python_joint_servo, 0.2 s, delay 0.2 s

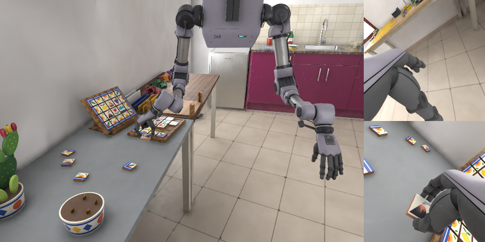R joints -18 7 102 -30 -86 95, 287 -416 78, 1 0 -100, 0 -100 0, 43, tips 15 17 124, 23 75 126, 5 76 125, -12 41 58, -27 38 54. L joints 6 11 86 12 -55 -1, 518 346 84, 0 0 -100, -100 0 0, 96, tips 15 12 123, 26 -105 124, 5 -106 125, -16 -106 122, -40 -102 103. Torso joints 570. Base. Camera 1403 -101 676, -90 -10 -41, -10 99 -2
right.servo_j([-0.321, 0.128, 1.788, -0.521, -1.497, 1.660])
right.gripper.move(0.043)
right.move_thumb(0.015, 0.017, 0.124)
right.move_index(0.023, 0.075, 0.126)
right.move_middle(0.005, 0.076, 0.125)
right.move_ring(-0.012, 0.041, 0.058)
right.move_little(-0.027, 0.038, 0.054)
left.servo_j([0.102, 0.193, 1.499, 0.203, -0.956, -0.016])
left.gripper.move(0.096)
left.move_thumb(0.015, 0.012, 0.123)
left.move_index(0.026, -0.105, 0.124)
left.move_middle(0.005, -0.106, 0.125)
left.move_ring(-0.016, -0.106, 0.122)
left.move_little(-0.040, -0.102, 0.103)
torso.move(0.570)
base.move(0.000, 0.000, 0.000)

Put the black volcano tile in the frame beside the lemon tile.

right.servo_j([-0.597, 0.086, 1.948, -0.547, -1.525, 1.882])
right.gripper.move(0.029)
right.move_thumb(0.016, 0.031, 0.122)
right.move_index(0.022, 0.067, 0.125)
right.move_middle(0.005, 0.069, 0.124)
right.move_ring(-0.012, 0.042, 0.056)
right.move_little(-0.027, 0.039, 0.052)
left.servo_j([0.103, 0.193, 1.498, 0.201, -0.955, -0.015])
